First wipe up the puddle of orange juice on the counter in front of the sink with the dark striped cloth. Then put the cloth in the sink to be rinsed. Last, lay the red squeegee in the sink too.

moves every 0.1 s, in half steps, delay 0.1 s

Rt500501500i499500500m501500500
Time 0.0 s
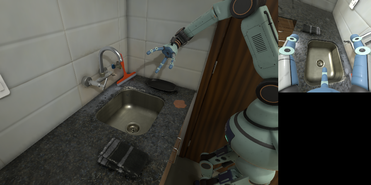C535 R530585449440545434431515571142t500418647i571541647m429541647e611509432

R497504494502500498500t500512500i490494500m510494500
R491508485505498491500
R485514468508498485500t500511500i491495500m509495500
R478522453513498480500t500507499i491495499m509495499
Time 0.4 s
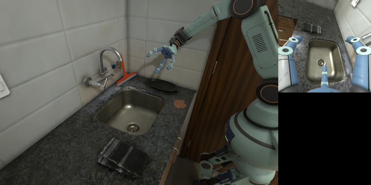C535 R529587447443549434432516571126t500429647i562535647m438535647e610509431

R472530440518496475500t500506500i491495500m509495500
R467534435522496472500t500505500i491495500m509495500
R464538429524498474500t500506500i496498500m504498500
R463540423527498477500t500507500i497498500m503498500
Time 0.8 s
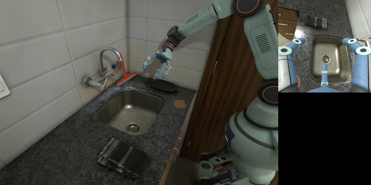C535 R522595432457570442433519572105t500437647i552530647m448530647e607506421

R462542419529498481500t500501500i494496500m506496500
R460542416530500483500t500512501i478487498m522487498
R460544416528500487500t500502500i500500499m500500499
R461546415527500493500t500513499i489494499m511494499
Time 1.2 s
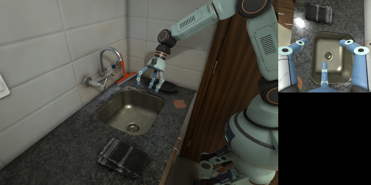C535 R514604416467584457435513575083t500444647i540523647m460523646e603506413

R461546415526500498500t500496499i511507500m489507500
R461544415527500502500
R462544417523500506500
R463546415520500509500
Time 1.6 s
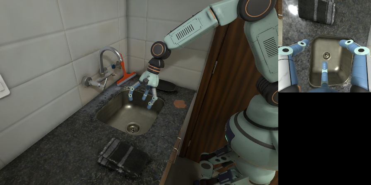C535 R506614398468591475434498576094t500444647i547527647m453527647e598507404

R464546417516500511500
R464548417515500516500
R461548415511500518500
R463548415507498519500
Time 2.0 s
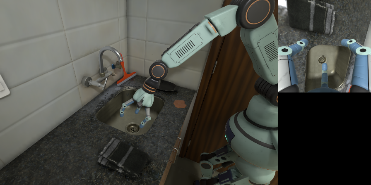C535 R498625380460590486435482574099t500442646i549529646m451529646e591512394

R464546421503498520500
R468544428499498518500
R474536441497498517500
R481524461496500513500
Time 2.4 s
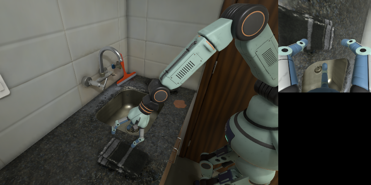C535 R489635362447584486437472573099t500442646i549529646m451529646e582520384

R490514477497500507500
hold
hold
R502500498t500502500i499499500m501499500
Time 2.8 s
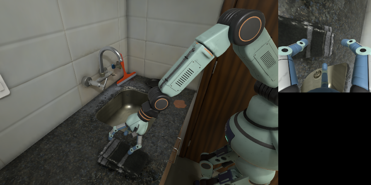C535 R488637360444582485438471573099t500442646i549529646m451529646e581522383

R499510494
R494524489500498500500t500503500
R491536481t500505500i494496500m506496500
R490536477500496500500t500516499i480488498m520488498
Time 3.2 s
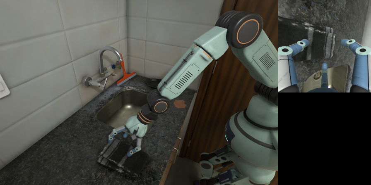C535 R487641357445582485437471573094t500445646i548528646m452528646e578525381

R492528479t500503500i496498500m504498500
R493520483500498500500t500501500i498499500m502499500
R494514489t500497501i505503501m495503501
R497516492t500501500i500500501m500500501
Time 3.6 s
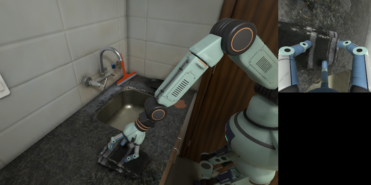C535 R485646354445582484436471571079t500451646i540523646m460523646e575529380

R501518496t500504500i495497500m505497500
R502512500t500515498i481489496m519489496
R504506501t500527494i467481488m533481488
R504504501t500534489i461478481m539477481
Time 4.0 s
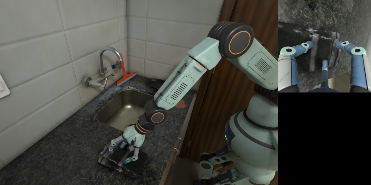C535 R485649353445582484436472571047t500464645i525515643m475515643e574531379

R502504500t500526491i472484486m528484486
R502504500t500488505i517510509m483510509
R502504502t500477509i526516513m474517513
R502504502t500480508i522514511m478515511
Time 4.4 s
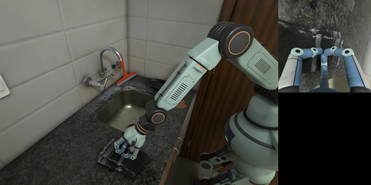C535 R486650353445582484436471571017t500478642i512507640m488507640e574531379

Ri511507503m489507503
R502504500t500481502i494497499m505497499
R502506500t500484501i477487490m521487491
R502506502t500511494i455474474m543475475
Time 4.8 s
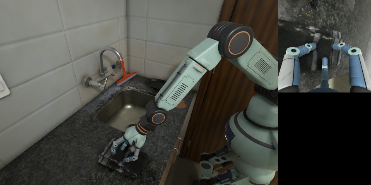C535 R486650353445582484436471572044t500459647i522513645m479512644e574531379

R504508501t500528489i454473469m545474470
Ri469482479m531482479
R500504502t500516493i471490483m529490482
R500504502t500504499i474493487m526494486
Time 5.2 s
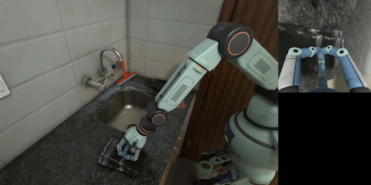C535 R487651353445582484436471571010t500480640i504492638m495491638e574532379

R502506502t500503500i478495489m523496488
R502504502t500503501i492504497m509504497
R502504502t500482506i513519505m487520505
R502506502t500466504m489519505
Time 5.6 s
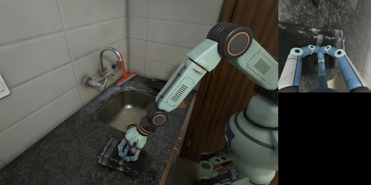C535 R487652354445582484436471572010t500480643i505493642m494492642e574532379

R502506502t500478503i509513504m491514504
R504510501t500497502i503504502m495506503
R506512499t500509501i498500500m499501501
R504510501t500509502i497498500m501500501
